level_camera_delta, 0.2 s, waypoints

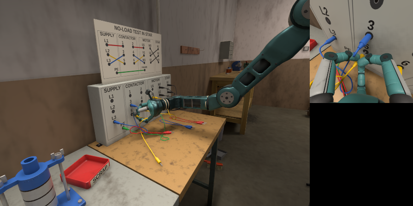R -117 271 737, -92 37 13, 28 41 87, 2, tips 0 -13 138, -1 0 127, -13 7 139. Base. Camera 381, -1 27 96, 100 4 0

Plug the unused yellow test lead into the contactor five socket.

R501498503504508507498t500517485i492495495m523487479 B500500500
